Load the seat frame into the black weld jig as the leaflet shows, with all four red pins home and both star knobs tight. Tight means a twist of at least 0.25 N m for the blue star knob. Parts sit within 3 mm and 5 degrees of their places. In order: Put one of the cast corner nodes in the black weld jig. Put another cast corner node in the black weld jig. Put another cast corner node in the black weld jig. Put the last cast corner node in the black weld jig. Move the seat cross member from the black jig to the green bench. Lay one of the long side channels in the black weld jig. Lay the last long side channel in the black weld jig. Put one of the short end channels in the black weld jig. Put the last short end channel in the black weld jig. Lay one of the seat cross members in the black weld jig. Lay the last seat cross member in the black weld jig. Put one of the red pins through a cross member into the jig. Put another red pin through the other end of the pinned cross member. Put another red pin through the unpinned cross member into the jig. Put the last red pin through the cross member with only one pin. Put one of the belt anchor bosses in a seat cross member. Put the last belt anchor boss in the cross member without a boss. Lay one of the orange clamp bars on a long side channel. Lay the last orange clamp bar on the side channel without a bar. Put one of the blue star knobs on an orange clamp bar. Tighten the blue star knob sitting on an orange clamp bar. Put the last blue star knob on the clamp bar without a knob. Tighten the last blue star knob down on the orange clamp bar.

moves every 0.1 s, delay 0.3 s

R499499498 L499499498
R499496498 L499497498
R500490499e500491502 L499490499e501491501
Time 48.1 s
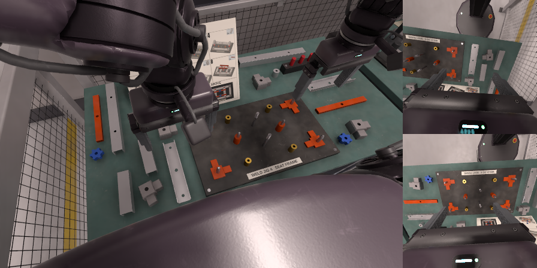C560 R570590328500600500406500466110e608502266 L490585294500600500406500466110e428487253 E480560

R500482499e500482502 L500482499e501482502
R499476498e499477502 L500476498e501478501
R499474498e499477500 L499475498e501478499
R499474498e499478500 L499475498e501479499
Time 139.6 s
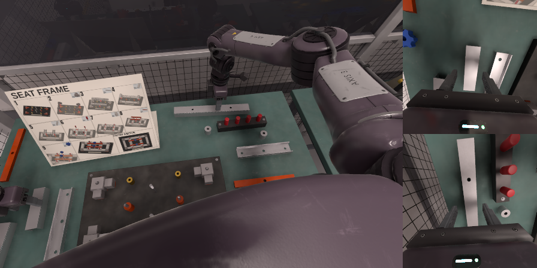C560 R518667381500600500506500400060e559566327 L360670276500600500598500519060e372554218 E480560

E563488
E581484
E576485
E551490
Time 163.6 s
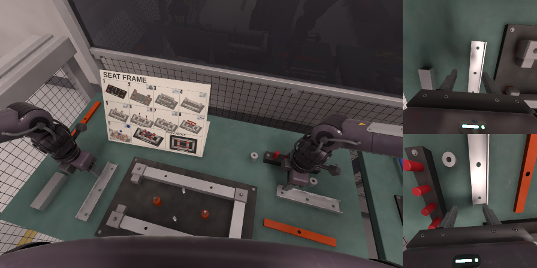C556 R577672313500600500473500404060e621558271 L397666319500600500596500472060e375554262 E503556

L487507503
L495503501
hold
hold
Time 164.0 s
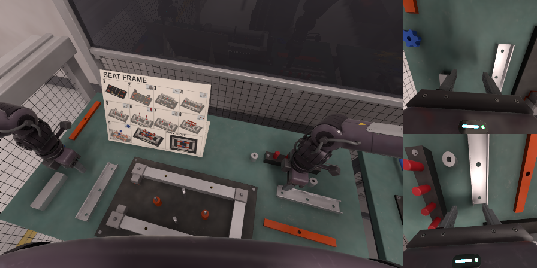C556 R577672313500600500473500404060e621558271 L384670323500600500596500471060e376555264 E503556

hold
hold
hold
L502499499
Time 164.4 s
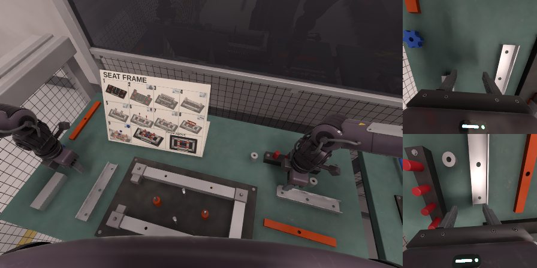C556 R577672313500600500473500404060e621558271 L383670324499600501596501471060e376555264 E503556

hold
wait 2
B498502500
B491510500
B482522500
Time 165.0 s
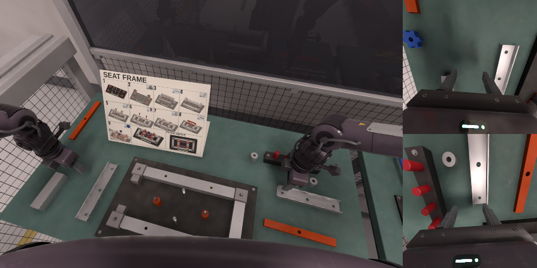C556 R577672313500600500473500404060e621558271 L383670324499600501596501471060e376555264 E503556

B473532500
B468538500
B468538501
B473531501
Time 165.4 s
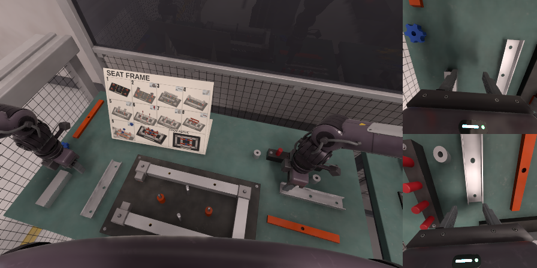C556 R576672312499600500473499404060e621558271 L382670322499600500596501471060e376555264 E503556

L504499503 B482520500
hold
hold
hold
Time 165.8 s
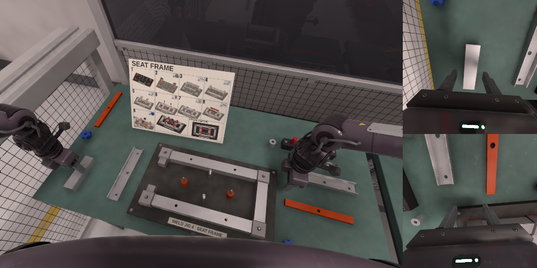C556 R579671314501600500473500404060e624558274 L385671325500600501596500471060e379556267 E503556

hold
hold
hold
hold
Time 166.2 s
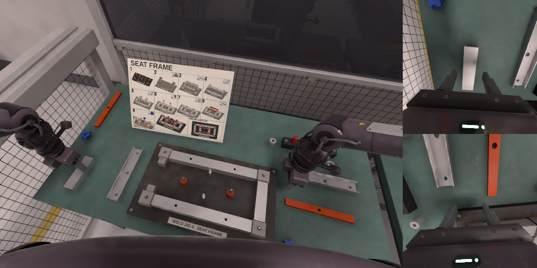C556 R577672312499600499473499404060e619558270 L383670323499600500596501471060e374555263 E503556

hold
hold
hold
L502505499
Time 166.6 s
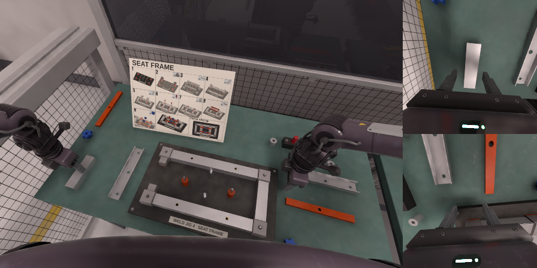C556 R577671313500600500473500404060e621558272 L384671324499600501596501471060e376555265 E503556

L502512498
L502519499500500499500
L502522499
L502520500
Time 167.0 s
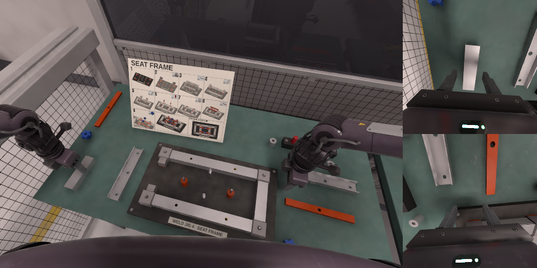C556 R577672313500600500473500404060e621558271 L384673324499600500596501471060e376556266 E503556

L501514500
L500506499
hold
hold
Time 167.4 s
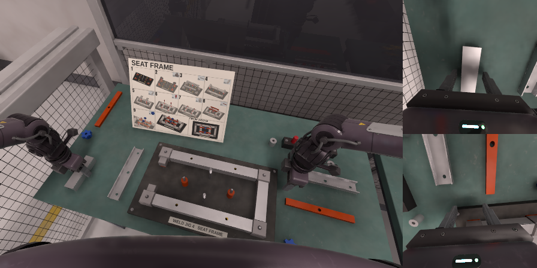C556 R577672313500600500473500404060e621558271 L384682324500600500596500471060e379560270 E503556

L501499499500500500460
L501499499500500500460
L501499499500500500460
hold
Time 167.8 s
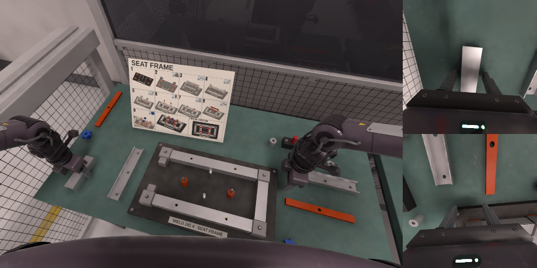C556 R577672313500600500473500404060e621558271 L384682324500600500596500471060e379560270 E503556

hold
L500499499500500500460
L500499499500500500462
hold
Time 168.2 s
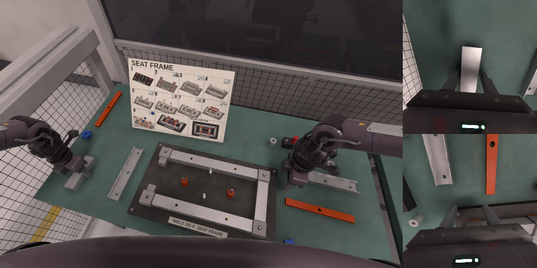C556 R577672313500600500473500404060e621558271 L384682324500600500596500471038e379560270 E503556

L501498499
L502491499
L504484499
L514484498
L525485497
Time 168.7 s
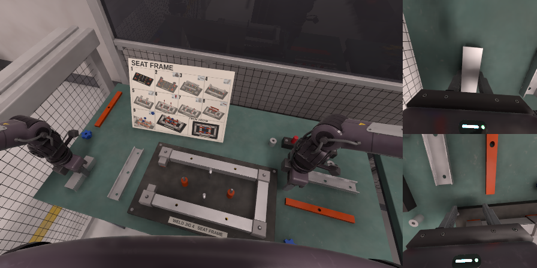C556 R577672313500600500473500404060e621558271 L385680324500600500596500471035e378559269 E503556

L537485497
L545484497500499501500
L551485496e506496513
L554486495
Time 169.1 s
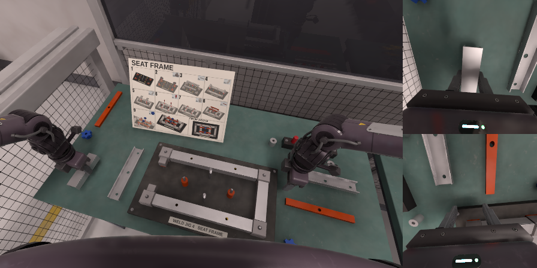C556 R577672313500600500473500404060e621558271 L395675323500600500596500471035e377557268 E503556

L554487495
L554488495500499499500
L554489496
L554490496
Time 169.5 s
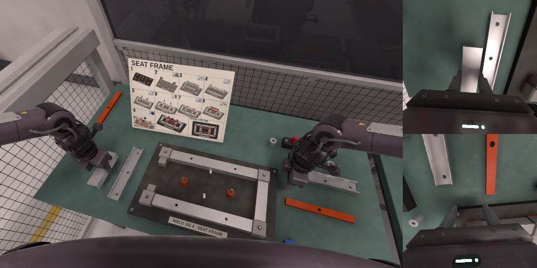C556 R577672313500600500473500404060e621558271 L420668322499600500596501472035e380556273 E503556

L554491495499499500500e525502532
L553492495e529501533
L548495496
L540499496
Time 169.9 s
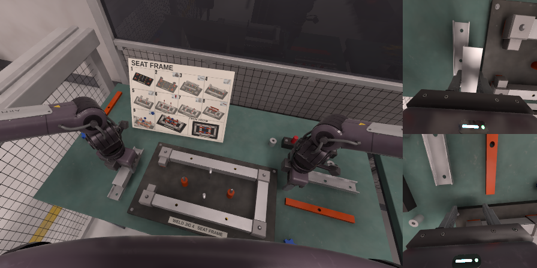C556 R577672313500600500473500404060e621558271 L441665320500600500596500473035e388558284 E503556

L528502497
L517505498
L507504499
hold
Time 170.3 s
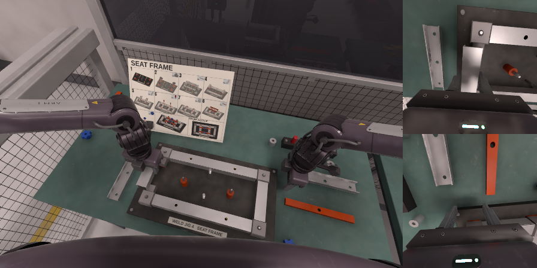C556 R577672313500600500473500404060e620558271 L458664319500600499596500474035e398560294 E503556

hold
L500499499
L500499499501499500500
L499500499
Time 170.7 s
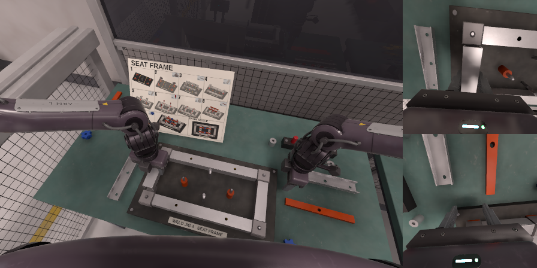C556 R577672313500600500473500404060e620558271 L460665319500600499596500474035e400561295 E503556

L498501499
L498502499
L499504499
L499505499
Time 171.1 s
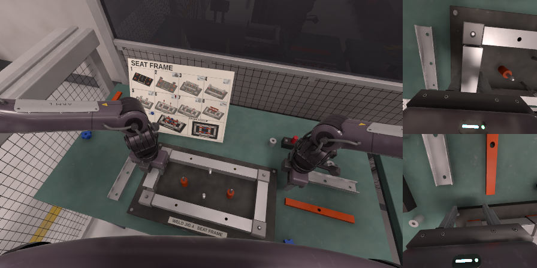C556 R577672313500600500473500404060e620558271 L460666319500600500597500475035e399561295 E503556

L499504499
L500504499
L500505499
L499505499
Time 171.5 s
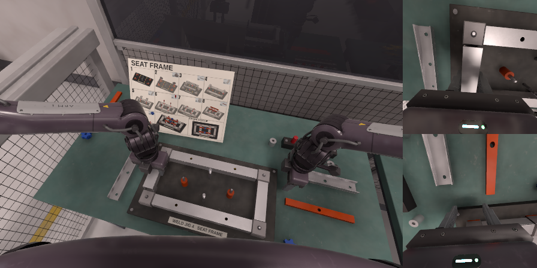C556 R577672313500600500473500404060e620558271 L460668319500600500597500475035e400562295 E503556

L499504499
L500504499
L500504499
L499504499
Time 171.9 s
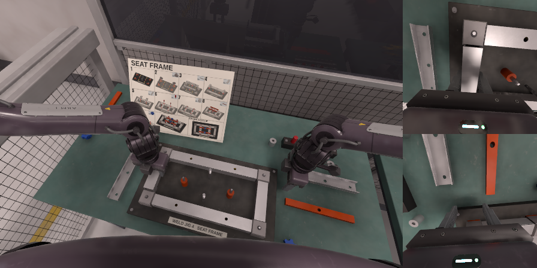C556 R577672313500600500473500404060e620558271 L460670319500600500597500475035e400563295 E503556

L499504499
L500504498
L500504499
L500504499
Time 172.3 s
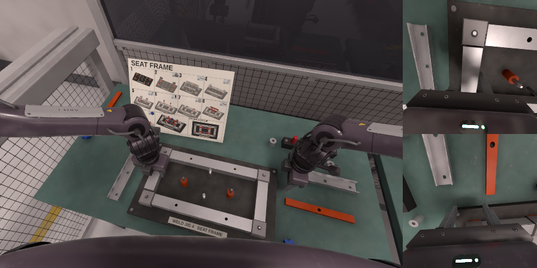C556 R577672313500600500473500404060e620558271 L460672319500600500597500475035e401564296 E503556

L499504499
L499505499
L500504499
L500502499
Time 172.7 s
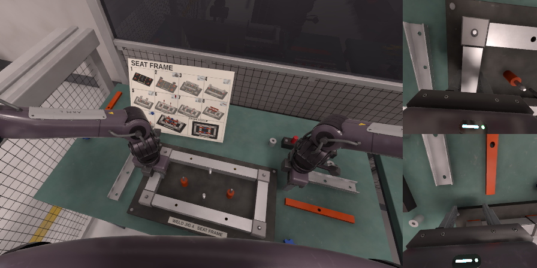C556 R577672313500600500473500404060e620558271 L460675319500600500597500475035e402565296 E503556

hold
hold
L500499499
hold
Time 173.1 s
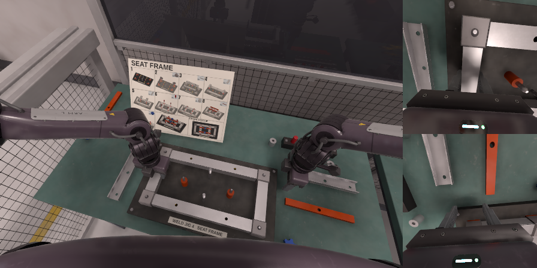C556 R577672313500600500473500404060e620558271 L460676319500600500597500475035e402566296 E503556

hold
hold
L499500499500500500513
hold
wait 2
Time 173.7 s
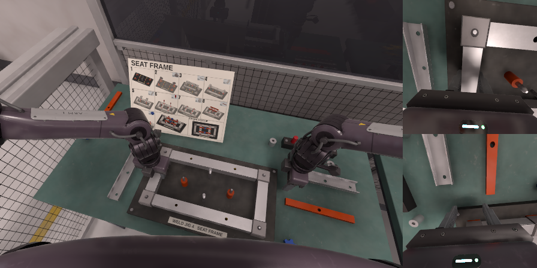C556 R577672313500600500473500404060e620558271 L460675319500600500597500475035e402566296 E503556

hold
hold
R502499499 L500496499
R509499500 L500490499
R519499501 L499484499501500500520
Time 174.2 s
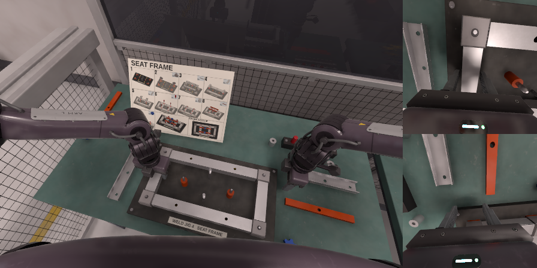C556 R577672313500600500473500404060e620558271 L460676319500600500597500475048e402566296 E503556

R529498501 L499479498
R536498502 L496479499
R543498503 L489486501
R546498503 L480493503
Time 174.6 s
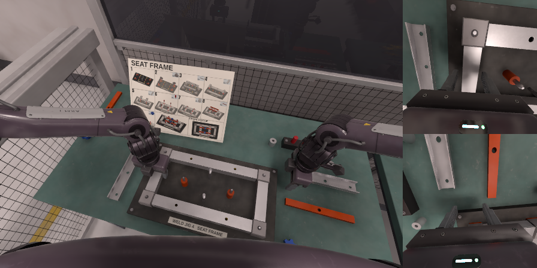C556 R583672313500600500473500404060e623557267 L460671319500600501597500475068e400563295 E503556

R547498504e505495489 L470499504
R544498504e503497493 L462502505
R538498503e502502494 L456506506
R530498501e502505494 L456508506
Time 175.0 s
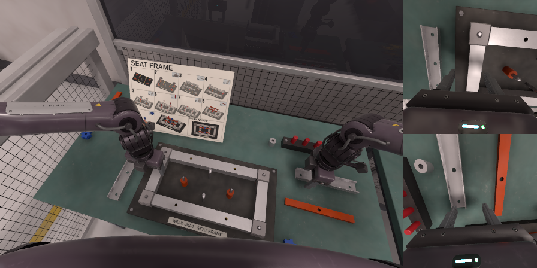C556 R605672315499600500473500404060e626556260 L452666320500600501597501475068e394560291 E503556

R522498500e500501500 L461508506
R514499500e499500502 L469508505
R506499501 L479508502
L488507500
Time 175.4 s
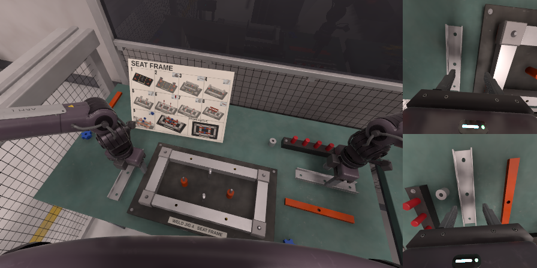C556 R618670316499600500473499404060e627556257 L436668323500600501597500475068e386559283 E503556

L494502501500500500500
hold
L500499499
hold
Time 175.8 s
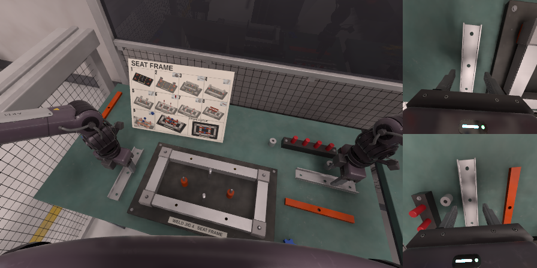C556 R621671317500600500473500404060e627556257 L428672325500600501597500475068e385559281 E503556

hold
hold
L499500499
L498500499
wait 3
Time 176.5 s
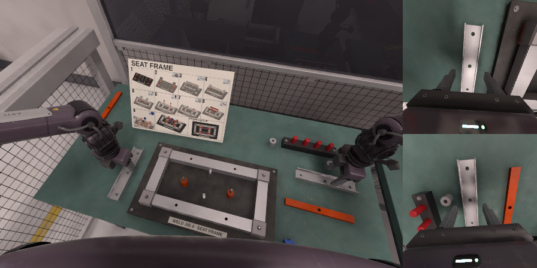C556 R621671317500600500473500404060e627556257 L428672325500600501597500474068e385559280 E503556

R500504499
R500509499
R500514498
R500517499501501499500
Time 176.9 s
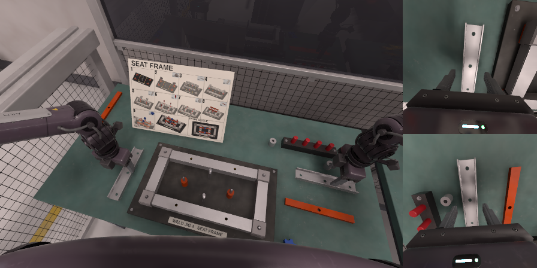C556 R621672317500600500473500404060e627557258 L427672325500600501597500475068e385559280 E503556

R500518498
R500517499
R499513499
R499509499
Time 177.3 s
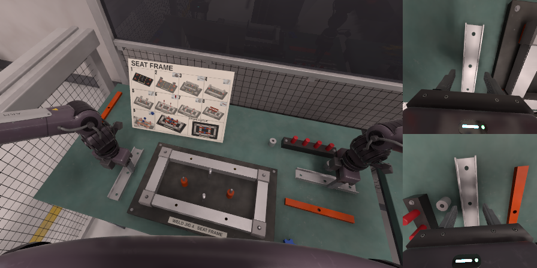C556 R621680316501600500472500404060e626560260 L427672325500600501597500475068e385559280 E503556

R500504499
hold
hold
R500499499500500500460
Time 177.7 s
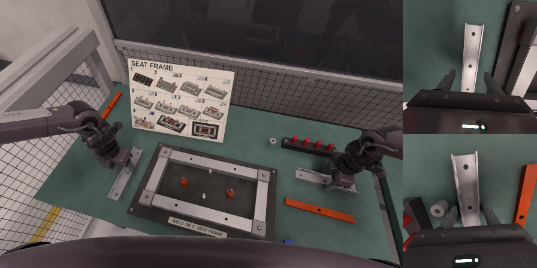C556 R621684316501600500472500404060e625562262 L427672325500600501597500475068e385559280 E503556

R500499499500500500460
R499499499500500500460
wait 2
R499499499500500500460
R500499499500500500490
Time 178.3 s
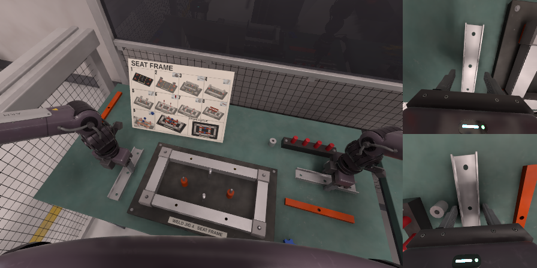C556 R621684316500600500472500404045e625562262 L427672325500600501597500475068e385559280 E503556

R500499499500500500490
R499497499500500500490
R499492499
R500487500
R500483499
R499481498
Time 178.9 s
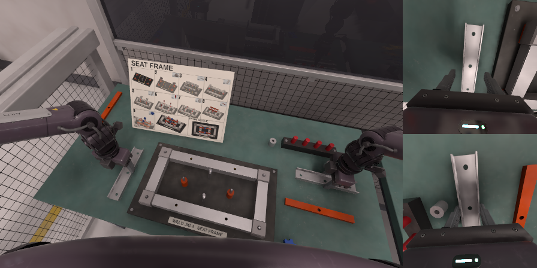C556 R621683316500600500472500404044e625561262 L427672325500600500597500475068e385559280 E503556

R499481499
R499484499
R499488499
R500492499
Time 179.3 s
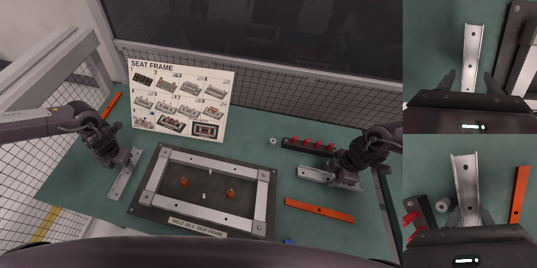C556 R621675316500600500472500404044e627558258 L427672325500600501597500475068e385559280 E503556

hold
hold
hold
R492494498500496500500
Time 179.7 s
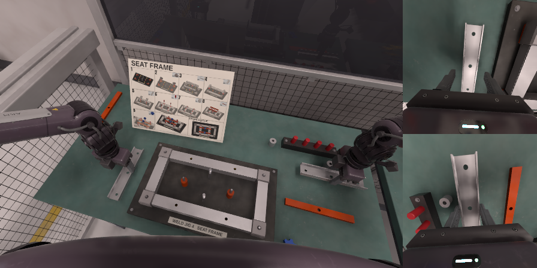C556 R621672317500600500472500404044e627557257 L427672325500600500597500475068e385559280 E503556

R484489496500492500500
R473487495501488500500
R463487493500483500500e499495504
R454488491500478500500e497494510
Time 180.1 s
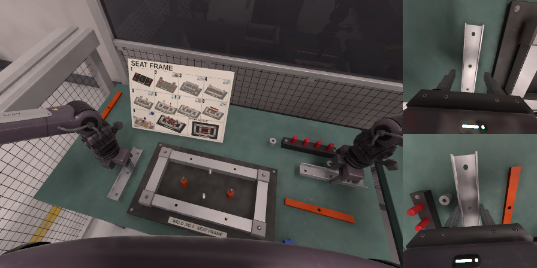C556 R618670316500600500478500402044e628557256 L427672325500600500597500475068e384559280 E503556

R448489491500476500500
R447490490500475500500
R447491490500475500500
R447493490500475500500
